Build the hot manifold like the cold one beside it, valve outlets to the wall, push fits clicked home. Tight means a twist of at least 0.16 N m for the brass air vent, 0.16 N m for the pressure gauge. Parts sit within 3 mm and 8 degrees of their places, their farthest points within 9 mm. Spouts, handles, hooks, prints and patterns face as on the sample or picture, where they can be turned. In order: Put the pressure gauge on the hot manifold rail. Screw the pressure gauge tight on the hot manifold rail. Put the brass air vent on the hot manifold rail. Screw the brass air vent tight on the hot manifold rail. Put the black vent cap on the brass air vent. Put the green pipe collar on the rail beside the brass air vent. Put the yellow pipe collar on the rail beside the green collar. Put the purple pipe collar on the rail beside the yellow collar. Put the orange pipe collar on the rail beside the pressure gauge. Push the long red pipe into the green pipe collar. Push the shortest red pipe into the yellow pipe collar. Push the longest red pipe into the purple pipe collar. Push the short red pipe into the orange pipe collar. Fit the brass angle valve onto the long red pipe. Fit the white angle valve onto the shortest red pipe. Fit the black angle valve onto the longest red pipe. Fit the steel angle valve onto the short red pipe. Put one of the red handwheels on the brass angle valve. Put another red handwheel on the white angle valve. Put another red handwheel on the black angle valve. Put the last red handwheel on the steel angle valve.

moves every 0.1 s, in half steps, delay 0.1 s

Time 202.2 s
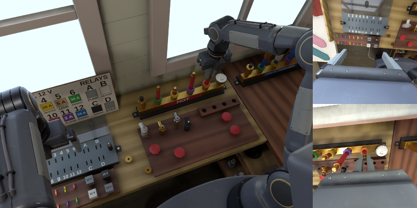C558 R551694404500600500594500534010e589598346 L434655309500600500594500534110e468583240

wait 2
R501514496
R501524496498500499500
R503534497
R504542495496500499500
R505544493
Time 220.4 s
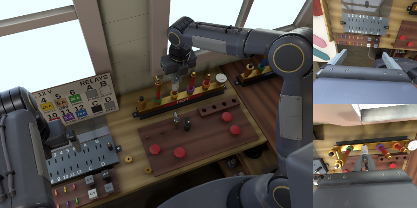C558 R518686392500600500594500534014e572598344 L434655309500600500594500534110e468583240

R503522499
R503530497498500499500
R503536497496500499500
R503534497
R503528497
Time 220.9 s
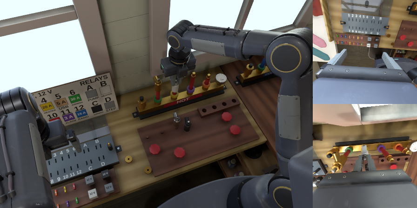C558 R517688392500600500594500535014e571599345 L434655309500600500594500534110e468583240

R505518498
R503508497500502500500
R503498499
R503496499500500500500
R503494499
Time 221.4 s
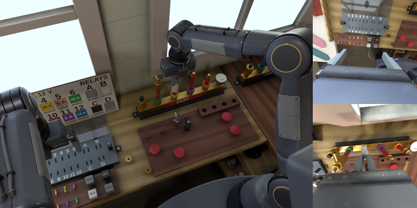C558 R517688392500600500594500534014e572599344 L434655309500600500594500534110e468583240

hold
hold
R503494499500500500518
hold
hold
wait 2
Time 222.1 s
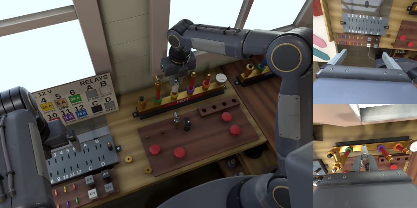C558 R518688392500600500594500534030e572598344 L434655309500600500594500534110e468583240

hold
R501498498
R501484498
R504472495
R511480474502504501500
R520498450500510500500
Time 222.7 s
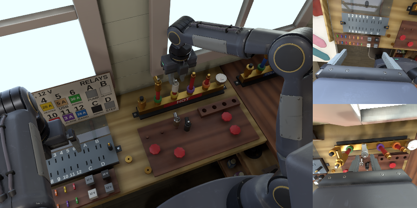C558 R518684391500600500594500534032e572597343 L434655309500600500594500534110e468583240

R527526431500514500500
R530550424500516500500
R531562422500516500500
R527560425500518500500
R527552431500518500500
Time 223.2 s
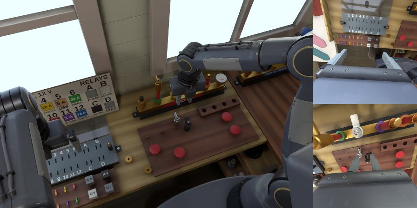C558 R525695373500600500598500521032e577591336 L434655309500600500594500534110e468583240

R521542442500516500500
R517530459500514500500
R511518476500512500500
R507508488498508499500e502502505
R502502494498504499500
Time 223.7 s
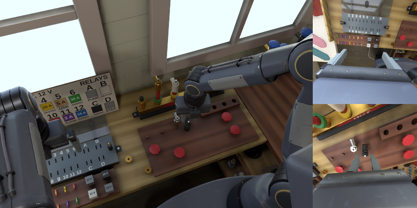C558 R529704361500600500600500507032e576589333 L434655309500600500594500534110e468583240

R501500498
hold
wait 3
R503506499
R503514499
R501522496
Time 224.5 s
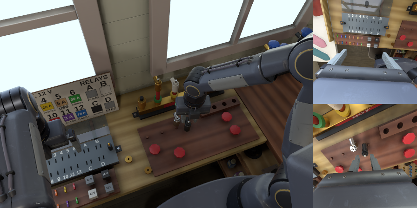C558 R529705361500600500600500506032e576590334 L434655309500600500594500534110e468583240

R501526498
R501522498
R503514499
R503506499
hold
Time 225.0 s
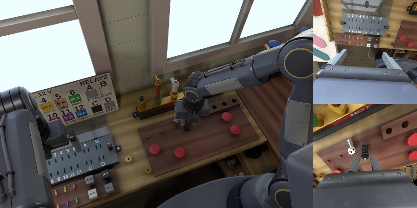C558 R529710361500600500600500506032e573592336 L434655309500600500594500534110e468583240

hold
hold
R501498498502500501474
hold
hold
hold
